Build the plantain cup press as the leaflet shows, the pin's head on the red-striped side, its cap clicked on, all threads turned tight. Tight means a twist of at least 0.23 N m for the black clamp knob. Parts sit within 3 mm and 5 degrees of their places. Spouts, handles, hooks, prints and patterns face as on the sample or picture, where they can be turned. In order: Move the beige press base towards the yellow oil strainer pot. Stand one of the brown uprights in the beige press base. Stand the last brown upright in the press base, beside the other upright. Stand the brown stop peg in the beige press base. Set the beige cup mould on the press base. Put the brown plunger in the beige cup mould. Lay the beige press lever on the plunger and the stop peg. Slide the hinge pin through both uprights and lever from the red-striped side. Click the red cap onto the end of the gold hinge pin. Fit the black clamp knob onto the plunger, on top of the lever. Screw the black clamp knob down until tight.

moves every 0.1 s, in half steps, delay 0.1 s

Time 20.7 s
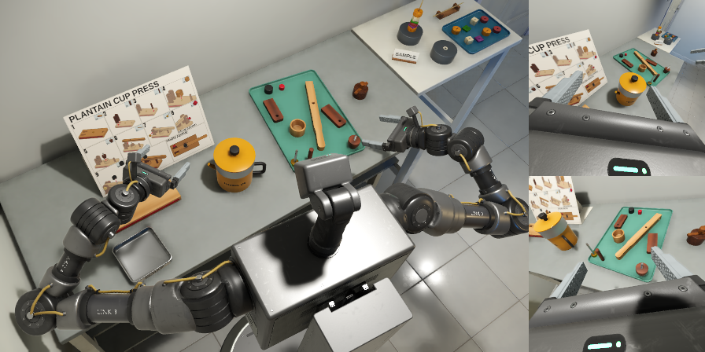C558 R607807483427547550557500582110e689795400 L455773432538534586591505458110e395780331

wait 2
R496500501
R489500501499498502500
R483500501499496502500
R479500502499496504500e493510517
R472498502498494506500e489514520
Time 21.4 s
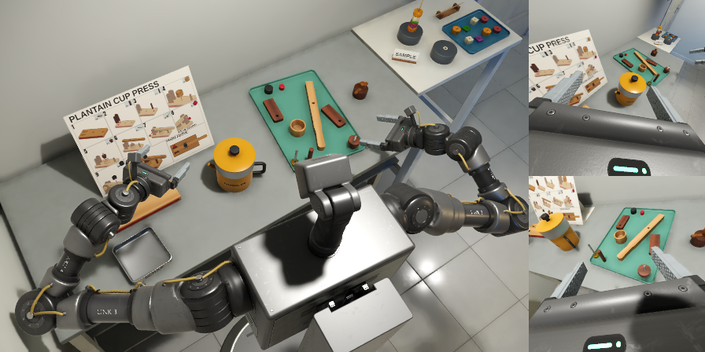C558 R604807483426546549556501583110e689795401 L455773432538535586591505458110e395780331

R466496502498494506500e488514525
R458496501498492506500e486512529
R452496499498492506500e485512533
R448494500498490506500e486510537
R446494499498488506500e483510541
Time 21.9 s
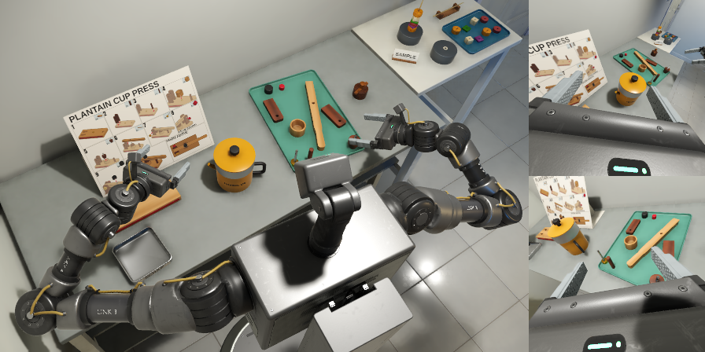C558 R594806483421543543550505586110e685798408 L455773432537534586591505458110e395780331

R442492498498486508500e482506545
R438490497498486506500e478506548
R439488495498486506500e478504550
R437486493499486504500e477498553
R438486491499486502500e476494555
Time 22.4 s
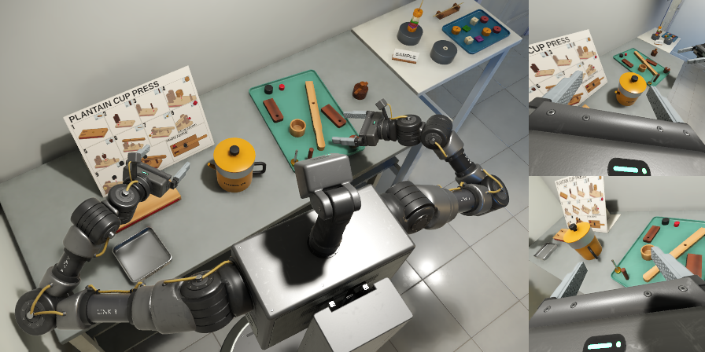C558 R578804483414539532539509592110e680800420 L455773432537535586591505458110e395780331

R438484491499484502500e476488555
R440486489498484499500e476484555
R443486488499486497500e476478555
R447486487501486498500e477474553
R451486489501486496500e477472552
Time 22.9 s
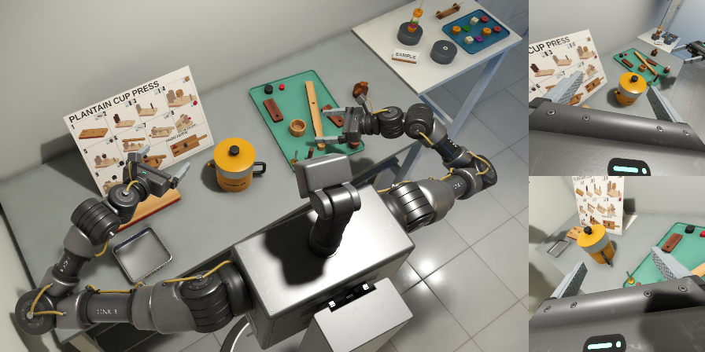C558 R562800480411540521527510596110e674796435 L455773432537535586591505458110e395780331

R457488489500488494500e480464548
R463490490501490492500e481458546
R469492492501490492500e485456541
R477494495501492492500e487456536
R484496497501494490500e490452530
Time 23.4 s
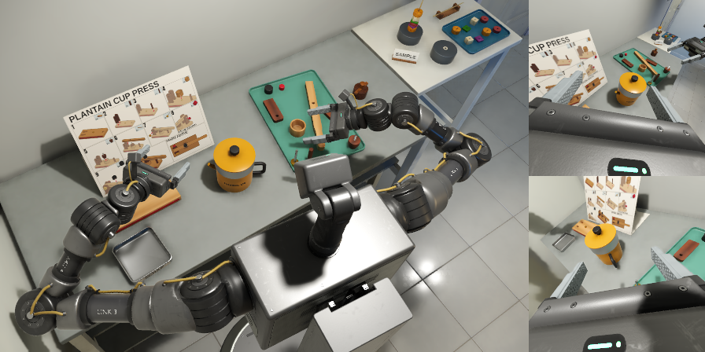C558 R552797478412546512517508598110e668787448 L455773432537535586591505458110e395780331

R488496498502496488500e495446528
R493496502502498488500e497446524
R499498504502500488500e498450518
R504500506502502488500e498454514
R508500509501502490500e501456509
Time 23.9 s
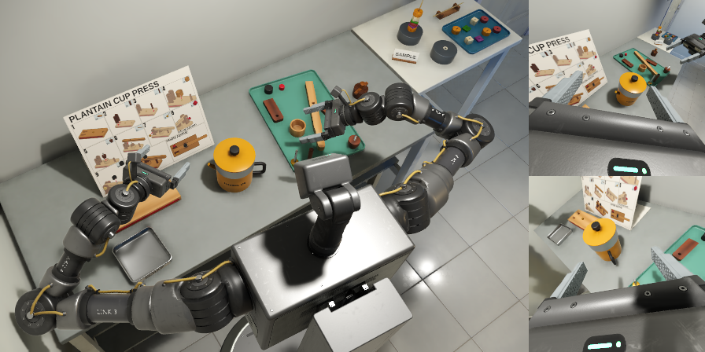C558 R550797478417554511516505599110e666774454 L455773432538535586591505458110e395780331

R512500510501504490500e502456507
R515500513501506490500e503460503
R517498514501506492500e504460501
R519498514501506492500e504462499
R521500513501506492500e508468496
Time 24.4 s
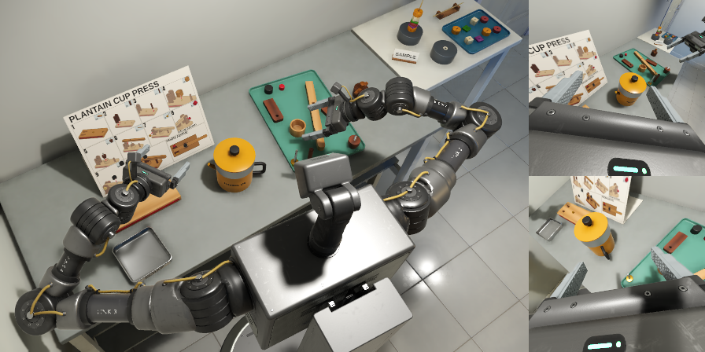C558 R554797481422561515521502598110e667763456 L455773432538535586591505458110e395780331

R521498513500506494500e508470494
R521500513500508494500e509472492 Le499500497
R519500512502508494500e508478494
R518500510501506496500e506480494 Le499498502
R516498509499506497500e507482492
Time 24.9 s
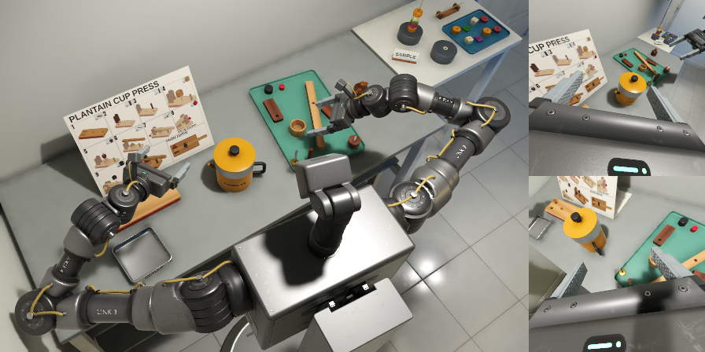C558 R559797485427565520527500596110e669756454 L455773432538535586591505458110e395780331

R514498509499506497500e506484494
R513500506501506498500e502488494
R511500506501504498500e504492495
R509500505e504492495
R505500504499502497500
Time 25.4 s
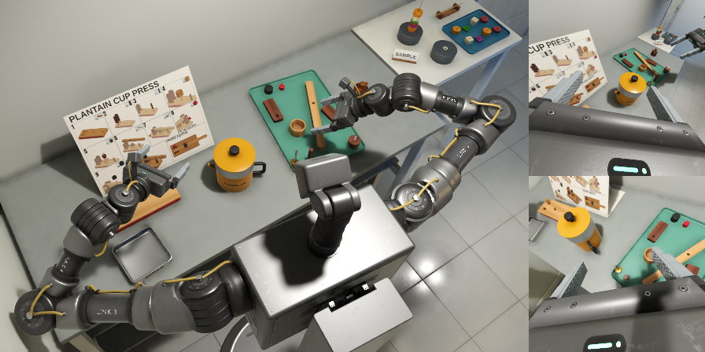C558 R562796487429566523531500595110e671752452 L455773432538535586591505458110e395779330

R504498501
hold
R500500500
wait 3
R500496500 L500496500
R500486500e501488498 L500486500e501490503
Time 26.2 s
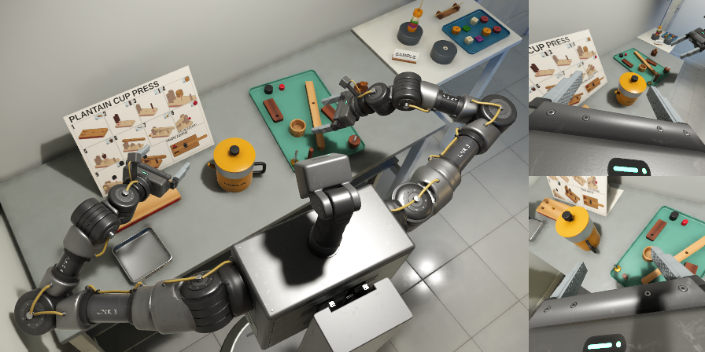C558 R563796487430567523532500595110e671751452 L455773432538535586591505458110e395779330

R500470500e501472498 L500472500e502474501
R501458498e501458498 L501456498e500458500
R501446498e501452498 L501446498e499450504
R501444498e500452500 L501444498e498448506
R500450500e500454500 L500450500e499452502
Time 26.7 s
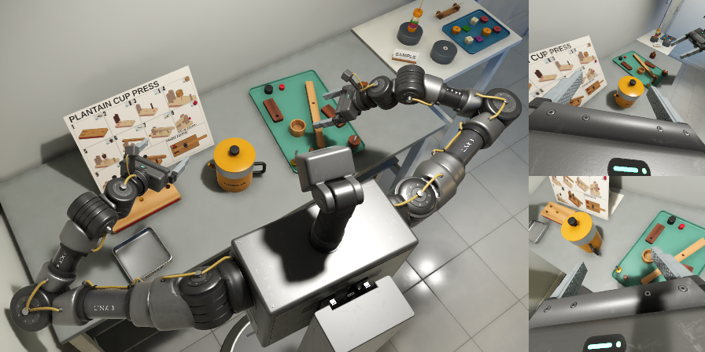C558 R563788487430567523532500595110e671743452 L455765432538535586591505458110e395772331

R499454502e500454500 L500456500e500454500
R499460502e500458500 L500460500e501458498
R500460500e501460498 L500460500e501460498
R501458498e501458498 L500458500e500458500
R500458500e501460498 L500460500e500460500
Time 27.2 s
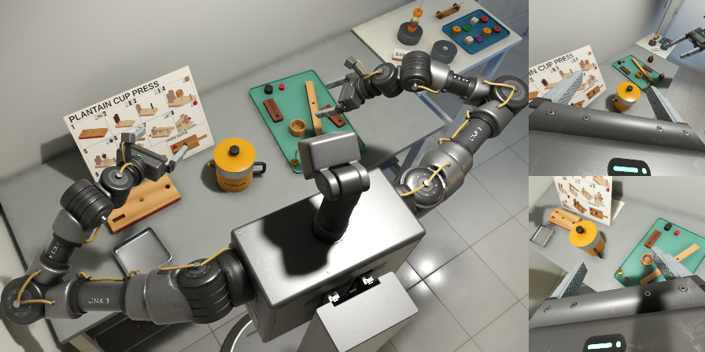C558 R563776487430567523532500595110e671732452 L455753432538535586591505458110e395760331

R500464500e501462498 L500462500e500464500
R500466500e500462500 L500464500e501464498
R500474500e503466499 L500474500e502470494
Re503480499 Le502484492
hold
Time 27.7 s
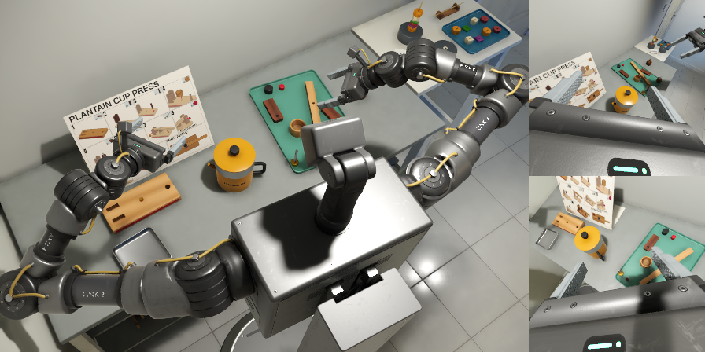C558 R563767487430567523532500595110e671722452 L455744432538535586591505458110e395750331

L500500500
R500498500
hold
hold
B500500498
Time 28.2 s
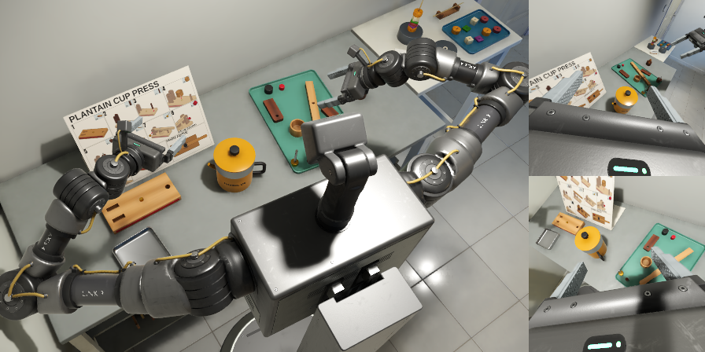C558 R563766487430567523532500595110e671721452 L455743432538535586591505458110e395750331

B500500492
B500500483
B500500473
R504500501 B500500465
L504498501 B500500457
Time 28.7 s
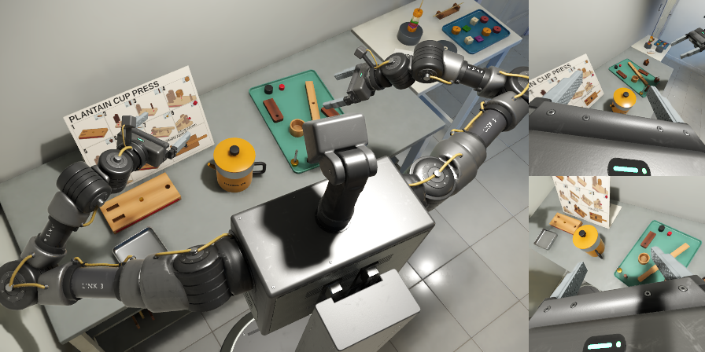C558 R569766486431567527536500593110e676721447 L459743436541534584589505454110e395750338

B500500449
R502500498 L502500500 B500500443
L502500500 B500500437
B500500431
B500500426
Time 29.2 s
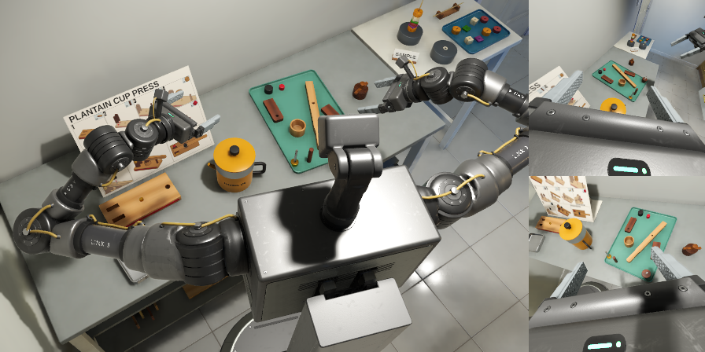C558 R598766480437567540554500584110e694721420 L480743453557534574578505438110e398750369

B500500421
L502498500 B500500420
R502498498 B500500418
B500500417
B500500418
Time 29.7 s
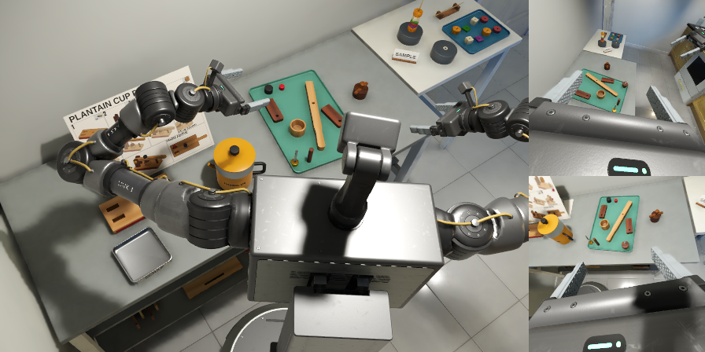C558 R637766461452567556576500565110e711721376 L516743469576535555557505418110e413750413

B500500419
B500500421
B500500424
B500500427
B500500433
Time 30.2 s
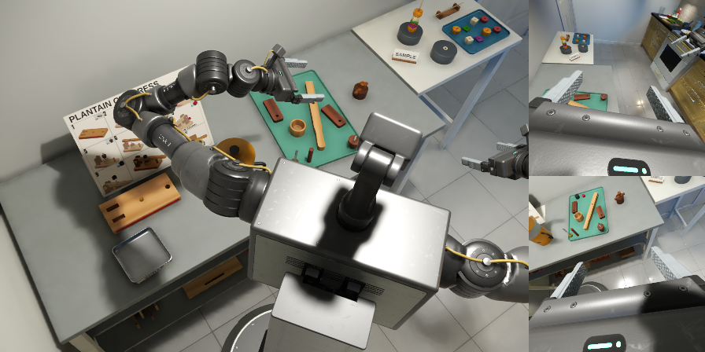C558 R668766431470567568592500540110e715721327 L555743475589535530530505405110e440750452

R498500501 B500500439
L497500500 B500500446
B500500453
B500500461
B500500470
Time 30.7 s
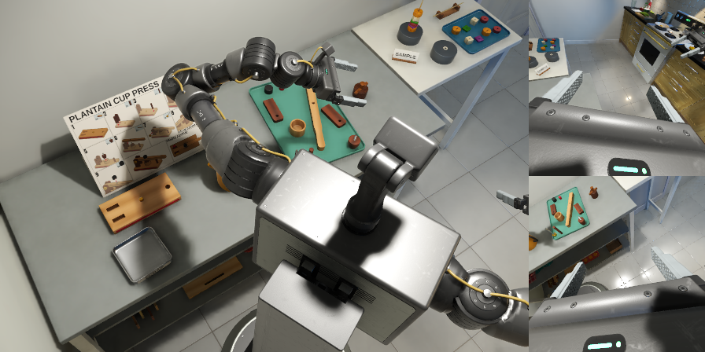C558 R685766404486567573598500519110e708721292 L585743471593535509508505400110e467750474

R499500501 B500500478
L497500500 B500500488
R497500503 L496500502 B502500495
B512500499
R499500504 B528500500
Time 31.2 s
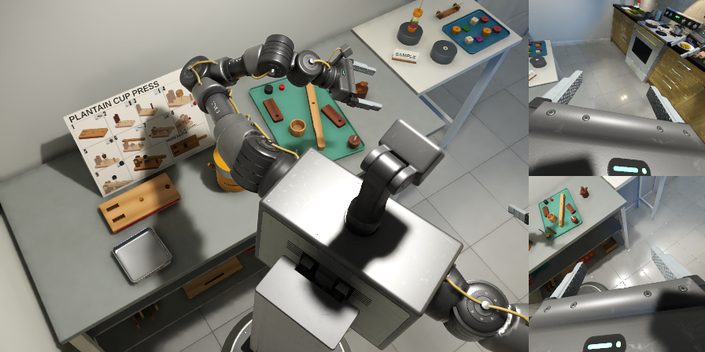C558 R690766394491567574599500512110e704721282 L594743468594535503501505400110e477750480

R506504508500500500500 B541500500
B547500500
B544500500
B534500500
B517500500
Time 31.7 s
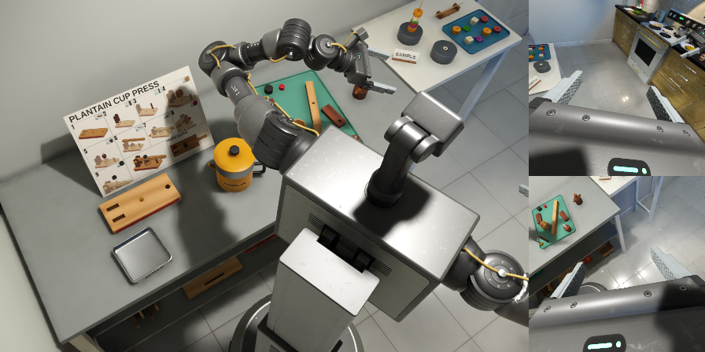C558 R703767412491567574599500511110e717721298 L607744486594535502501505400110e489750495

B504500502
B498500506
B498500512
B499500519
R507506513 B501500525
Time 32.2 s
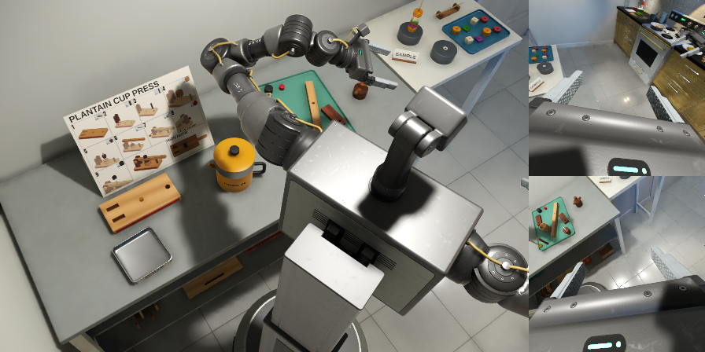C558 R703766414490567574599500513110e720721303 L605742486594534504503506400110e490750497

L504506510 B501500530
R497498503 L496500501 B500500535
B500500541
B500500546
B500500549
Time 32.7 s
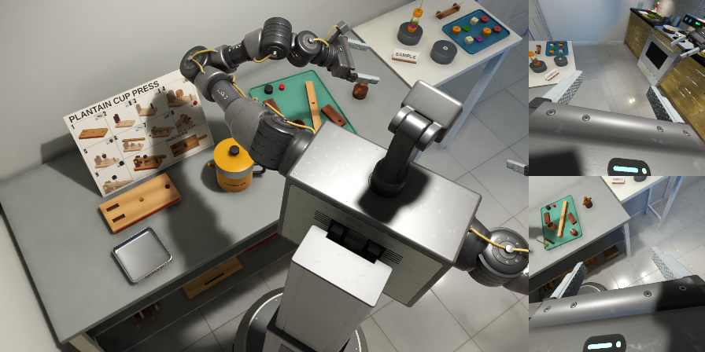C558 R696766432481567572597500525110e726721322 L591743492593535515515505401110e474750487

B500500554
R501502504 B500500560
B500500564
L494498497 B500500567
B500500570
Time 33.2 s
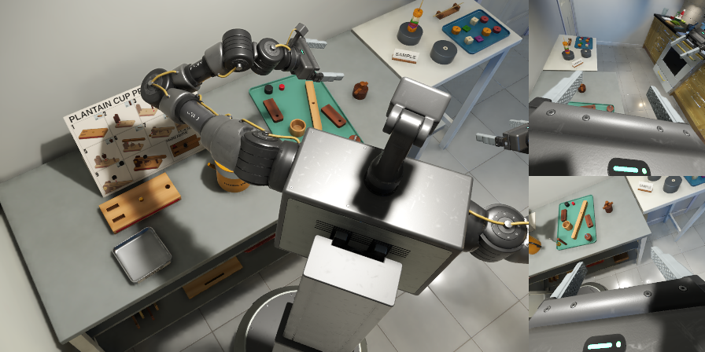C558 R678767458467567566589500545110e730721356 L563743494587535534535505406110e449750464

B500500573
B500500577
B500500580
R498500501 B500500581
B500500584
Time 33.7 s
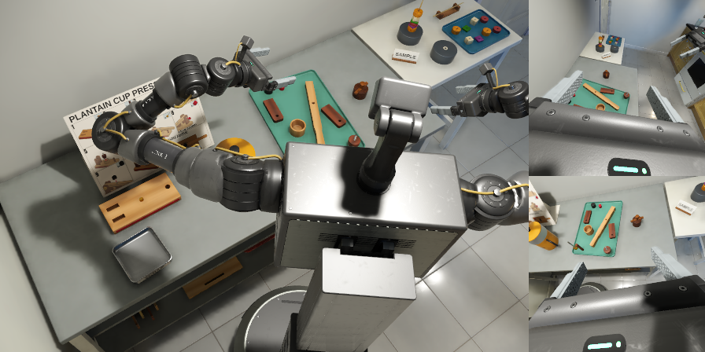C558 R647767484450567555574500568110e725721401 L526743487574535557559505420110e425750427

B500500584
B500500587
B500500587
B500500586
B500500587
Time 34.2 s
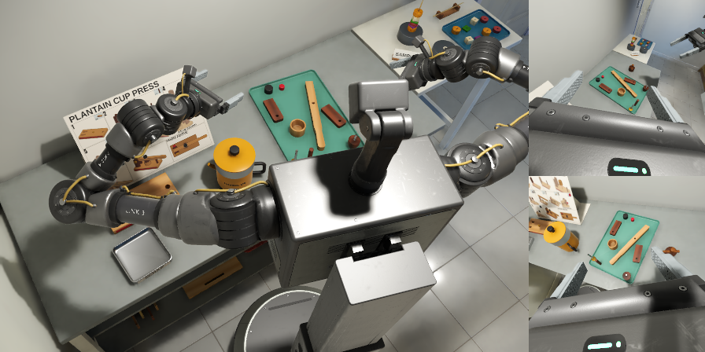C558 R604767502435567536549500587110e704721449 L488743467553535578582505442110e411750378

B500500586
B500500585
B500500583
B500500583
B500500580
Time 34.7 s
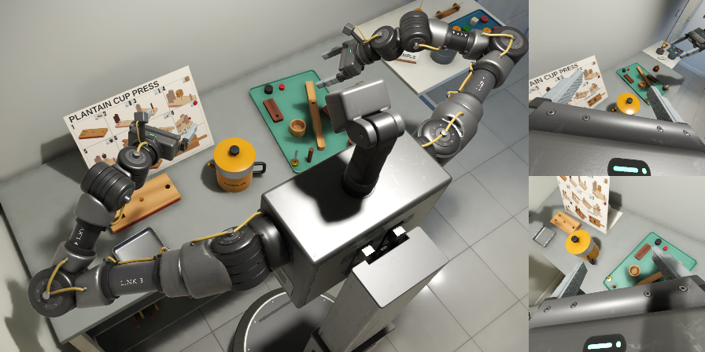C558 R557767506427567513518500598110e669721487 L458743436525535590596505471110e414750327

B500500578
B500500576
B500500572
B500500569
B500500564
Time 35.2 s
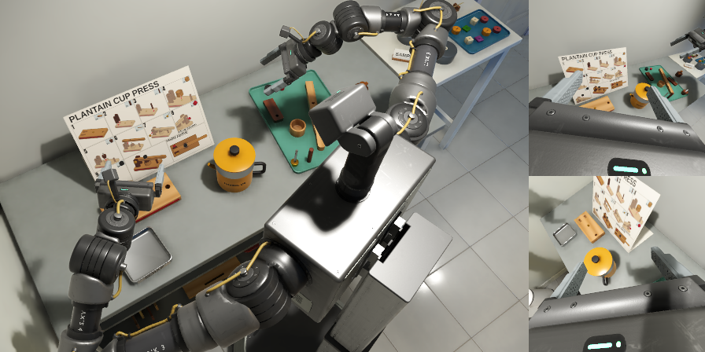C558 R515766497426567492489500599110e628721511 L441743401498535594600505500110e430750284

B500500561
B500500556
R503500500 L501500502 B500500552
B500500548
B500500542
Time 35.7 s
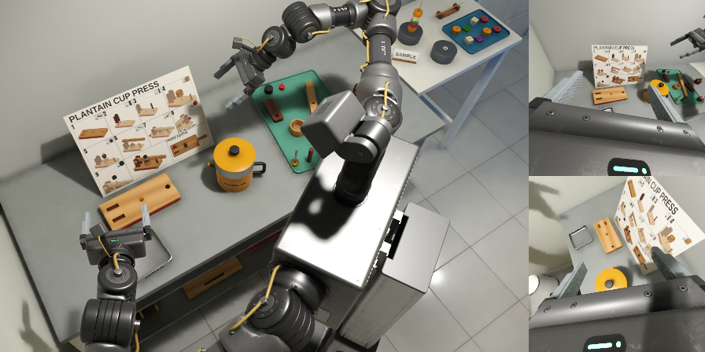C558 R486766481430567476467500594110e593721520 L435743371477534591597505523110e450750255

B500500537
B500500533
R501498502 B500500527
B500500521
R501500502 L499500503 B500500516
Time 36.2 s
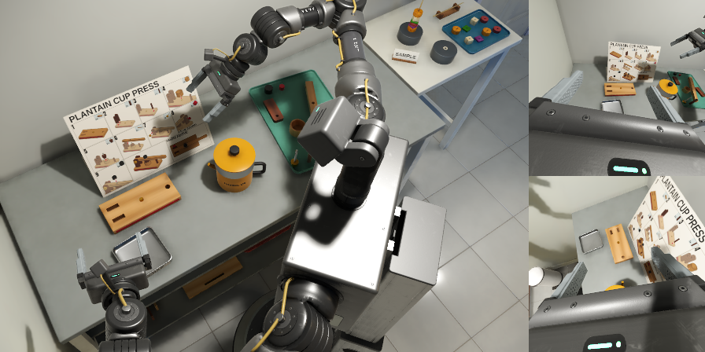C558 R471766469434567466455500589110e571721522 L435743354465534587593505535110e465750240

R504500503 B500500510
hold
R501500502
R500500500
hold
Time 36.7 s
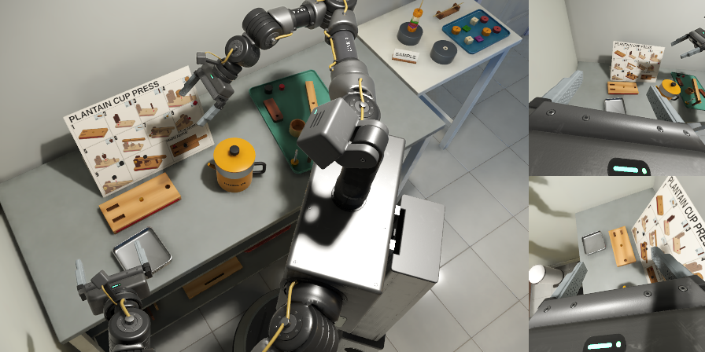C558 R468766466435567464452500588110e566721522 L435743349462534586592505539110e469750237

hold
E494501
E472503
E440506
E407509
E382511
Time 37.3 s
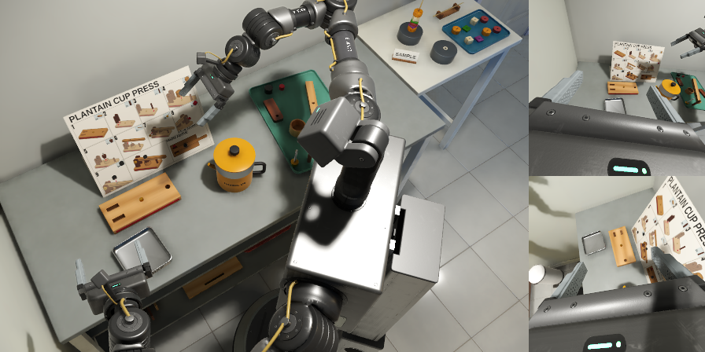C558 R468766466435567464452500588110e566721522 L435743349462534586592505538110e469750237

E370512
E374512
E395510
E429507
hold
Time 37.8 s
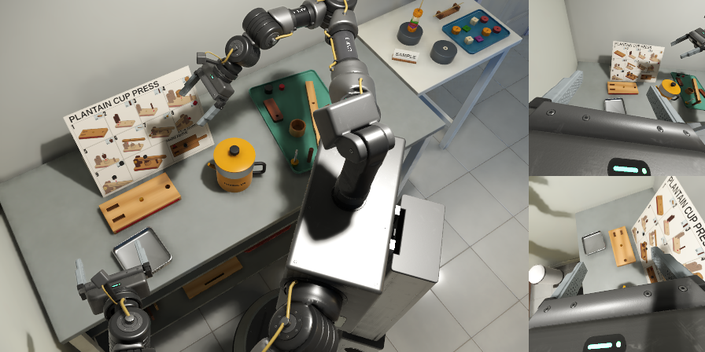C558 R468766466435567464452500588110e566721522 L435743350462535586592505538110e469750237

hold
hold
hold
hold
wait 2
E510499
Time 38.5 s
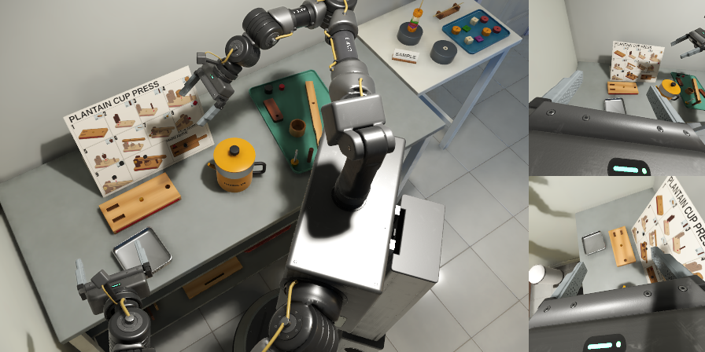C558 R468766466435567464452500588110e566721522 L435743350462535586592505538110e469750237

E535497
E568494
E596491
E608490
E599491
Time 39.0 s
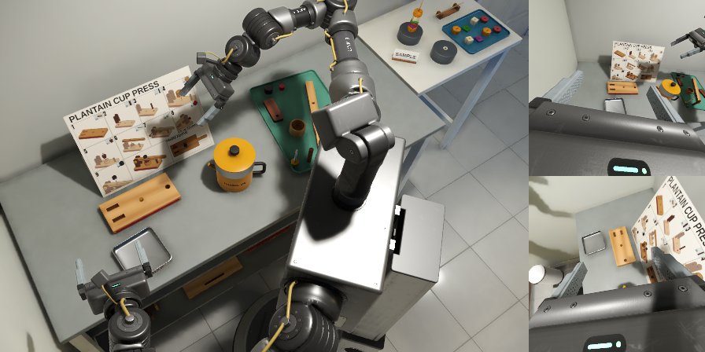C558 R468766466435567464452500588110e566721522 L435743350462535586592505538110e469750237

E571494
hold
hold
hold
hold
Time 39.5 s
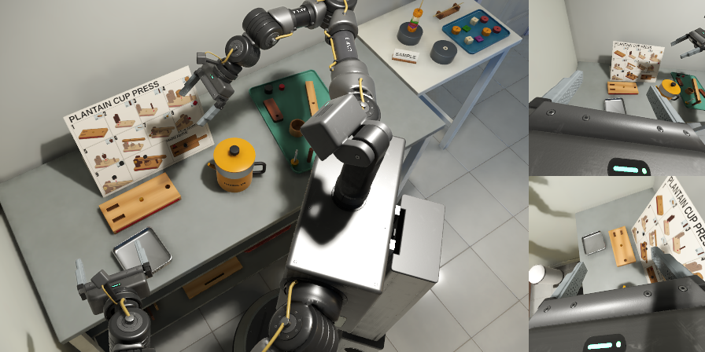C558 R468766466435567464452500588110e566721522 L435743350462535586592505538110e469750237

hold
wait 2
R495506497502500496500
R486514493505500493500
R471528485508500488500
R458544478510500481460
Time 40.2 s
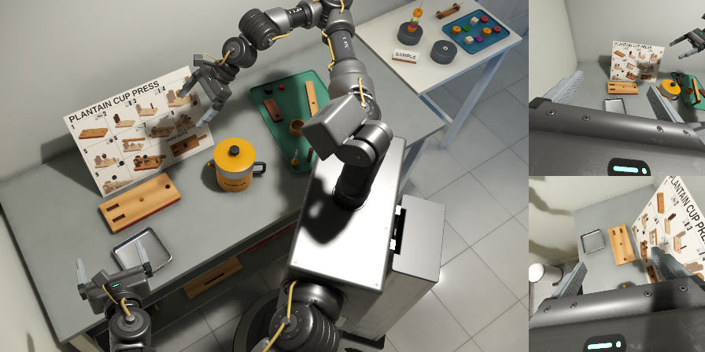C558 R466768465437570466452500588110e563721522 L435743350462535586592505539110e469750237

R442560468512498477460
R432570463515498477460
R429578460515498477460
R431580459515500477460
R434580462513500478470e377508436
